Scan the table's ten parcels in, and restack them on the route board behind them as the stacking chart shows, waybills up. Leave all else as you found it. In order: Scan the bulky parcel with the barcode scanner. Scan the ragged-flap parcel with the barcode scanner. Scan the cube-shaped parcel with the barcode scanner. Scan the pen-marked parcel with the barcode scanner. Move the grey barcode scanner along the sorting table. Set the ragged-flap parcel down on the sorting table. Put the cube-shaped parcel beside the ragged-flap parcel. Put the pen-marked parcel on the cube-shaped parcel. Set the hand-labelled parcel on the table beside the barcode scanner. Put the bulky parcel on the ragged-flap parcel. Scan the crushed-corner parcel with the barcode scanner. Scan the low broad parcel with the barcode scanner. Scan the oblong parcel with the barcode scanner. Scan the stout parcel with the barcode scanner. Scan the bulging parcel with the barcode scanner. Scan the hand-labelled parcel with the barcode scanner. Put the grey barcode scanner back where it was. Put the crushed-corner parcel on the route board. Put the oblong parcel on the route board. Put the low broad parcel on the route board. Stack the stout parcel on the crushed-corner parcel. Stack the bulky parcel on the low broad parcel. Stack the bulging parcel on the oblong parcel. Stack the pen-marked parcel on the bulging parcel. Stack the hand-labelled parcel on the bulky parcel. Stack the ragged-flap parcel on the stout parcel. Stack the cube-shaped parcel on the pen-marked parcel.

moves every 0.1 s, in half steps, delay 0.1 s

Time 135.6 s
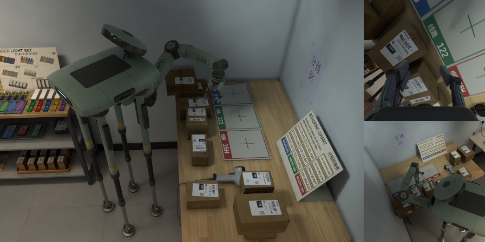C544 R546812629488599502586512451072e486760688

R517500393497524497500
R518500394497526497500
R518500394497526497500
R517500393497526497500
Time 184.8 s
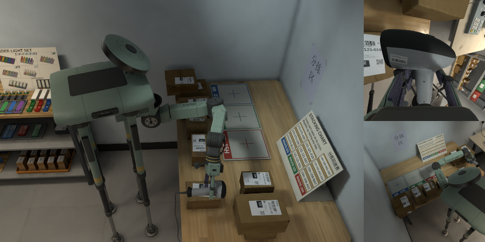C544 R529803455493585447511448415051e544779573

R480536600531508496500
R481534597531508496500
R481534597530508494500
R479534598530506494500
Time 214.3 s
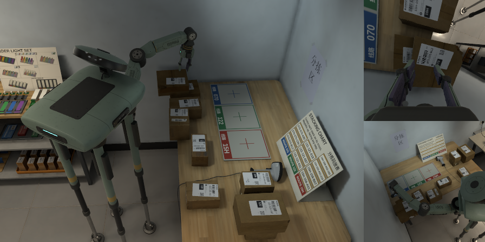C544 R501797694484599495406483470044e432755657

R468500501505502481540
R451500502505502472540e386502508
R444500500507502465540e365524510
R437500501506504463540e357536502
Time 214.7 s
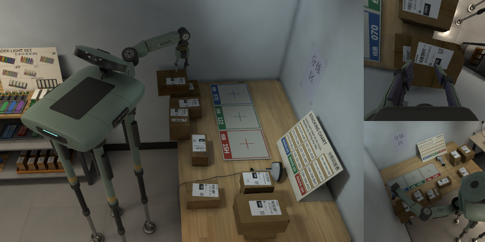C544 R493798694499600499404499471060e409756659

R435498502508504462536e361536490
R437498501508502462500
R437498501506502463500
R437500501506504463500
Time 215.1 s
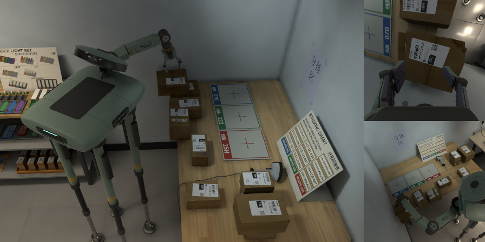C544 R482797694524597504407524474090e387762656

R440500502506504463500
R437500501508504462500
R440500502508504462500
R444508502506502463500
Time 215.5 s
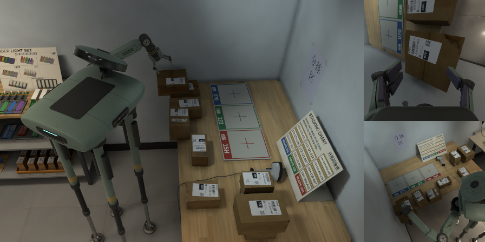C544 R468797694550586508417551479100e363776648

R452520501506502463500
R459534500508504462500
R463542501508504462500
R468550501506504463500
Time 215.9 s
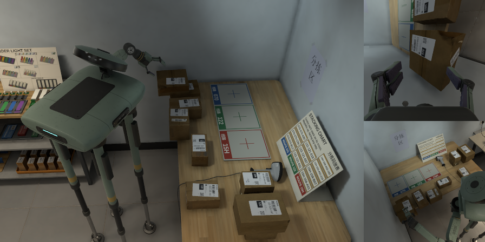C544 R457801695573568511434574484100e349799637

R471554499507504465500
R473556498508504464500
R471554499508502462500
R472554501507502465500
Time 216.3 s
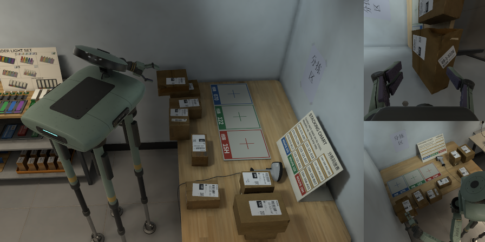C544 R451812695589543512457590491100e346827624

R472554501507504465500
R471554499508504464500
R471552499507502465500
R478542499505504472500
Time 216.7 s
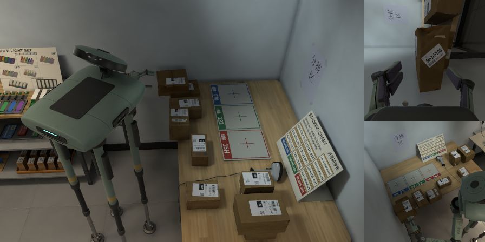C544 R444824695598516512484599497100e355852611

R485530500505504481500
R492516501502502490500
hold
hold
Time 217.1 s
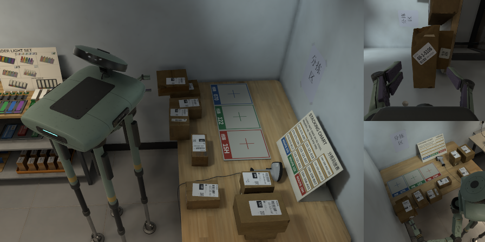C544 R440831695599499511501600500100e363862605

hold
hold
hold
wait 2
R523498503
